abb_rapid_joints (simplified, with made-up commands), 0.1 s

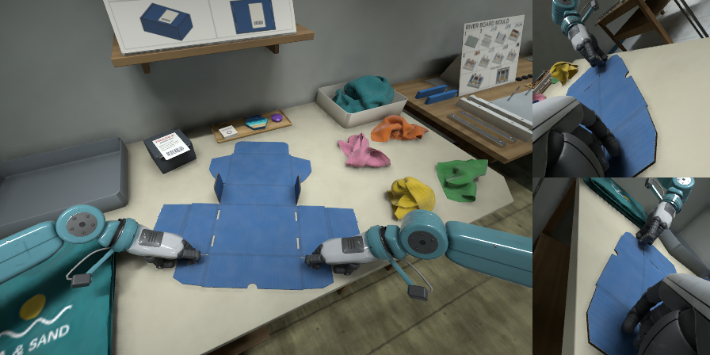R joints 55 61 -79 119 84 -36 -37, 363 -137 798, 3 15 -99, 15 98 15, 17, tips 17 25 106, 17 69 108, 6 44 74. L joints 34 62 -50 112 97 -51 -59, 375 197 798, 2 -15 -99, -9 98 -15, 16, tips 17 -25 106, 17 -69 108, 6 -44 74. Torso joints 273. Base. Head 0 47. Camera 160 0 1328, 68 0 -73, 0 -100 0
T_ROB_R: MoveAbsJ [54.7,60.6,-78.8,118.8,83.6,-35.7,-36.9], v10, fine, tool0;
T_ROB_R: g_MoveTo 16.5;
T_ROB_R: Set_thumb [16.7,24.9,105.5];
T_ROB_R: Set_index [17.3,69.2,108.0];
T_ROB_R: Set_middle [6.2,43.6,74.3];
T_ROB_L: MoveAbsJ [34.3,62.0,-50.4,112.0,96.6,-50.8,-59.3], v10, fine, tool0;
T_ROB_L: g_MoveTo 16.4;
T_ROB_L: Set_thumb [16.9,-24.9,105.8];
T_ROB_L: Set_index [17.0,-69.2,108.2];
T_ROB_L: Set_middle [6.1,-43.5,74.0];
Set_torso [273.5];
Set_base [0.0,0.0,0.0];
Set_head [-0.1,47.1];

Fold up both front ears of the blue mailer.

T_ROB_R: MoveAbsJ [54.4,59.7,-79.0,118.6,82.8,-35.5,-36.3], v40, fine, tool0;
T_ROB_R: g_MoveTo 17.2;
T_ROB_R: Set_thumb [17.5,24.7,107.2];
T_ROB_R: Set_index [17.3,69.3,108.1];
T_ROB_R: Set_middle [6.2,43.5,73.7];
T_ROB_L: MoveAbsJ [34.1,61.2,-50.9,112.3,95.6,-50.4,-58.4], v40, fine, tool0;
T_ROB_L: g_MoveTo 17.0;
T_ROB_L: Set_thumb [17.4,-24.6,106.8];
T_ROB_L: Set_index [17.0,-69.3,108.2];
T_ROB_L: Set_middle [6.1,-44.1,74.1];
Set_base [0.0,0.1,0.0];
